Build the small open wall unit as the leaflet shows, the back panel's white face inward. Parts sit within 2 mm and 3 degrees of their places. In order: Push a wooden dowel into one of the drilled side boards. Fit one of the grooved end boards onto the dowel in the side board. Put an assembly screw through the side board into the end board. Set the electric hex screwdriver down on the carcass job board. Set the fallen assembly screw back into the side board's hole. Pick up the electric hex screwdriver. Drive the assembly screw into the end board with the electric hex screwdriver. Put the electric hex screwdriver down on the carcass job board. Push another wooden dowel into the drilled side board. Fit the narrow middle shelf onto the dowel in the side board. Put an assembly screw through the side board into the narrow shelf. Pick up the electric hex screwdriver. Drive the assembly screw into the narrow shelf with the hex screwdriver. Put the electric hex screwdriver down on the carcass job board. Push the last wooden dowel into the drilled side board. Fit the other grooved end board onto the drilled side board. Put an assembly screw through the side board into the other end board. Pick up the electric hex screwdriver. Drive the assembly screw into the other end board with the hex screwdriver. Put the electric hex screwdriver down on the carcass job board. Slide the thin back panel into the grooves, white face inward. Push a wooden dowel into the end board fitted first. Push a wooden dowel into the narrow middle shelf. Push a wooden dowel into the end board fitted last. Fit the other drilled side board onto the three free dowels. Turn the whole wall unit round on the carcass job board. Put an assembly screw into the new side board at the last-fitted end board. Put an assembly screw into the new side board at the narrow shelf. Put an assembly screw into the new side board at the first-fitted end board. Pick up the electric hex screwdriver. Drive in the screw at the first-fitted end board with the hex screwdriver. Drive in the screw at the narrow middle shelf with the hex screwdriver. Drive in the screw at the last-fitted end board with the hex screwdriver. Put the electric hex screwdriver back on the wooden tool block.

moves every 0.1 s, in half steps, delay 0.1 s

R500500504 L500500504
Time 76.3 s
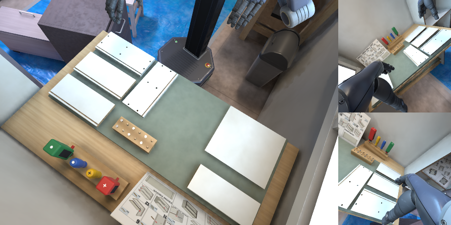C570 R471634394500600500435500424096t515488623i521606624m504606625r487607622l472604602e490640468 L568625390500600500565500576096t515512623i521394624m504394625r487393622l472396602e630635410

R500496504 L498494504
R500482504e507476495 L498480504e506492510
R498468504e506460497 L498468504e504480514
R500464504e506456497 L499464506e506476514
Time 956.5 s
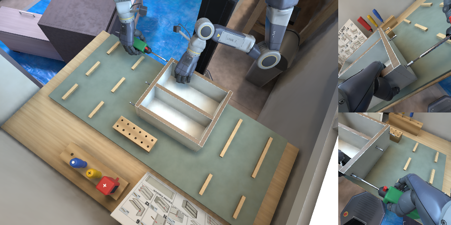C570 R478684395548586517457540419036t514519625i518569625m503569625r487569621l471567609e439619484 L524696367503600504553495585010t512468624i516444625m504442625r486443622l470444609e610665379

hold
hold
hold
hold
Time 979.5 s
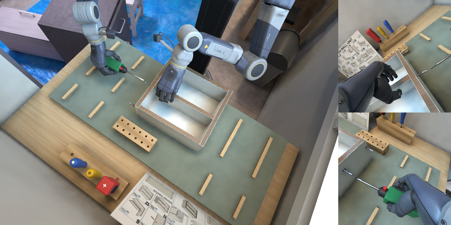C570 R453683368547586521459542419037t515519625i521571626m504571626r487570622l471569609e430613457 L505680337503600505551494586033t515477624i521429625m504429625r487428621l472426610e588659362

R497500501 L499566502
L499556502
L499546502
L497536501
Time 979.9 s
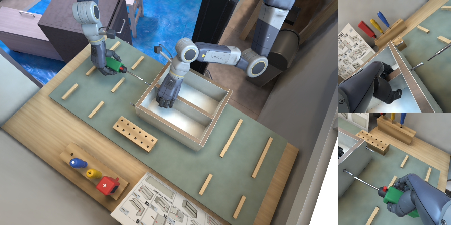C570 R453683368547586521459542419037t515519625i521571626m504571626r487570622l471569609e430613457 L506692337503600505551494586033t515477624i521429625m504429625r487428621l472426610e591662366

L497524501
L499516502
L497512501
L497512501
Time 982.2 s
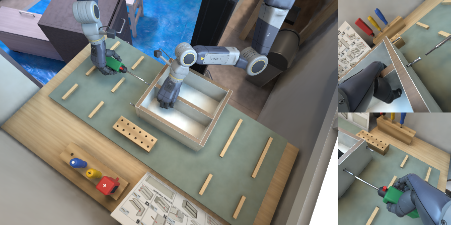C570 R453683369547586521459542419036t515519625i521571626m503570626r487570622l472569609e430613457 L506696336503600503551496586017t515476624i521444627m504444626r487444622l472445610e592663369

Lt503470490i498516492m501507496r501504498l501503499
Lt504467487i498519490m501509495r501507497
Lt504469487i499519489l502503499
Lr501506497
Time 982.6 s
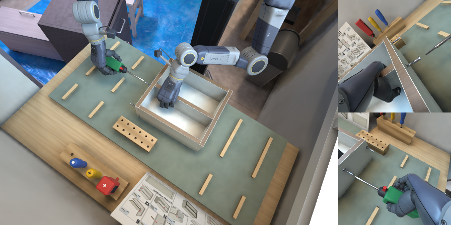C570 R453683369547586521459542419036t515519625i521571626m503570626r487570622l472569609e430613457 L506697336503600503552496585010t516471624i523446626m504445625r487446622l472446610e592663369

Lr501507497
Li497519491
hold
hold
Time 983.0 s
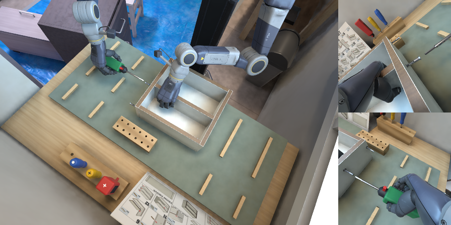C570 R453683369547586521459542419036t515519625i521571626m503570626r487570622l472569609e430613457 L505697336503600503552496585010t515470623i519445625m505445625r487446622l472446610e592663369

hold
R498504499
R499506497
R502506496499502497500
R502506496
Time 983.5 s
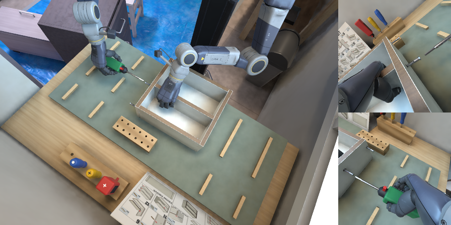C570 R453684368547586521459542419036t515519625i521571626m503570626r487570622l472569609e430614457 L505697336502600503552496585010t515470623i517446625m505445625r486446622l472447610e592663369

R501506498500502500500
R501504498
Rt500532491m501491497 Lt503470488m500507496r502507497l501503499
hold
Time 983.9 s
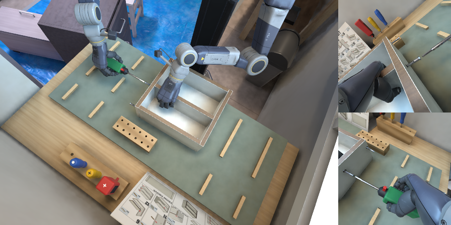C570 R454684368548586520458542420036t515519625i521571626m503570626r487570622l472569609e430614457 L505697336502600503552496585010t515470623i517446625m505445625r486446622l472447610e592663369

hold
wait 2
R498502499
R499502497
hold
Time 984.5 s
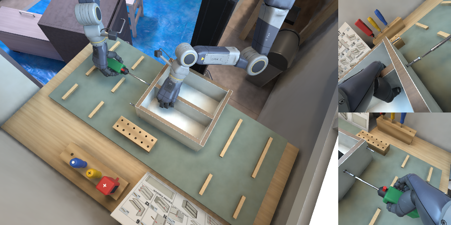C570 R454684367548586520458542419037t515519625i521570626m504570626r487570622l472569609e430615456 L505697336502600503552496585010t515470623i517445625m504445625r487445622l471447610e592663369

hold
R498502499
hold
Lt502470488i502520491m500507497
R496500500
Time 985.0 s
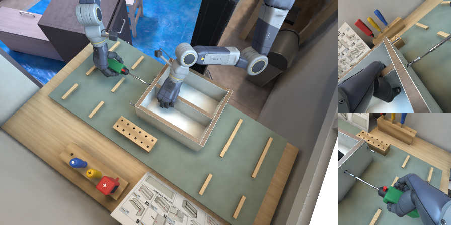C570 R455685367548586520458542420037t515519625i521570626m504570626r487570622l472569609e430615456 L505697336502600503552496585010t515470623i517445625m504445625r487445622l471447610e592663369

Li501518492
Li497515493m501506497
hold
Li499517492
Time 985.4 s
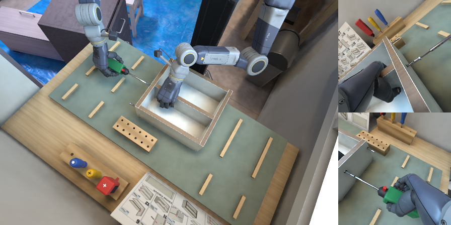C570 R455684367548586520458542420037t515519625i521570626m504570626r487570622l472569609e430615456 L505697336503600503552496585010t515470624i520445625m504445625r487445622l472447610e592663369

hold
R498502499 Li497516493m500507497
Li493512495r501507496
R499502497 Li495514494l502503499
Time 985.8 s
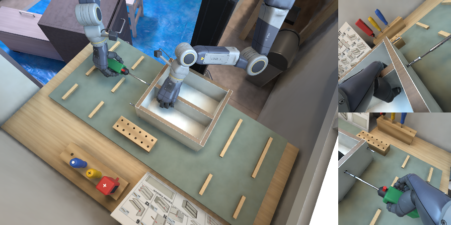C570 R455684367548586520458542420037t515519625i521570626m504570626r487570622l472569609e430615456 L505697336503600503552496585011t515470623i521445626m504445625r487445622l471446610e592663369

R502502496 Li499517492
R502502496
R502502496 Li496515493r501507497l502504498
R503500495
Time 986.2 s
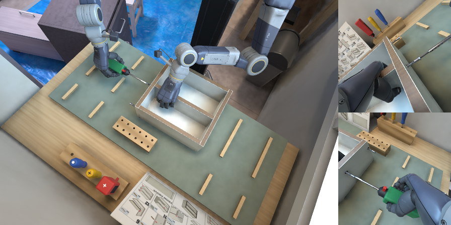C570 R456685366548586520458542420037t515519625i521570626m504570626r487570622l472569609e430615455 L506697336503600503552496586010t515471624i525446625m504445625r487445621l472447610e592663369

R505498496
R505498496 Li498517493
R507498495
R508498493
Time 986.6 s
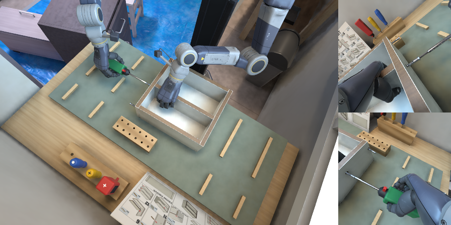C570 R456684366547586520458542420037t514519625i520570626m504570626r487570622l471569609e430614455 L506697336502600503552496585010t515471624i525446626m504445625r487445621l472447609e592663369

R508500493 Lt503470488i495515493m500506497l503503499
R508500493
R510500494
R510500494499500497500 Li497517492
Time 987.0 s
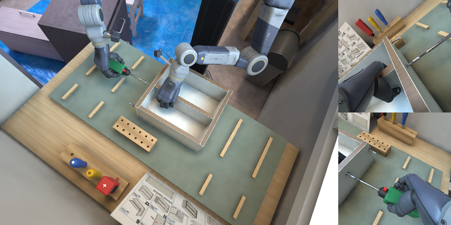C570 R456684366547586520457542420037t513519625i520570626m504570626r487570622l471569609e430614454 L505697336502600503552496585010t515470623i522445626m503445625r487445622l472446610e592663369

hold
Rt504533490r501493498l502498499
hold
hold
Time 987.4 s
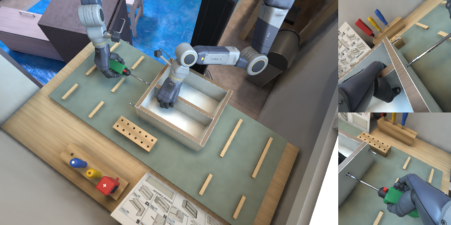C570 R457684365547586519457541420037t513519625i520570626m504570626r487570622l472569609e430615454 L505697336502600503552496585010t515470623i521445625m503445625r487445622l472446610e592663369

hold
hold
hold
hold
